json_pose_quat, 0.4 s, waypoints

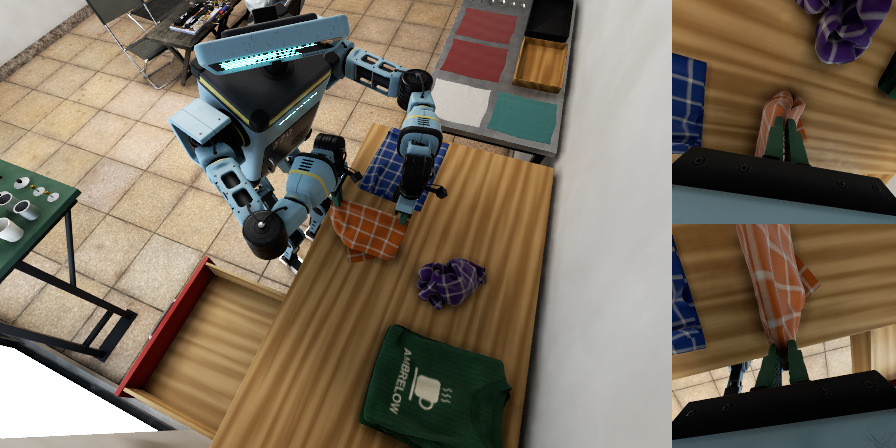R 357 -82 952, 18 -11 -98, 28 -95 16, 12. L 563 -20 954, 4 -16 -99, 27 -95 16, 4. Base. Camera 769 -540 1852, -35 37 -86, 78 62 -5
{"right": {"position": [0.357, -0.082, 0.952], "rotation": [0.069, 0.984, 0.146, 0.079], "gripper": 0.012}, "left": {"position": [0.563, -0.020, 0.954], "rotation": [0.081, 0.987, 0.139, 0.010], "gripper": 0.004}, "base": [0.000, 0.000, 0.000]}

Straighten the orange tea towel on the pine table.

{"right": {"position": [0.355, 0.003, 0.874], "rotation": [0.176, 0.967, 0.154, 0.097], "gripper": 0.006}, "left": {"position": [0.562, 0.065, 0.876], "rotation": [0.188, 0.972, 0.138, 0.026], "gripper": 0.002}}
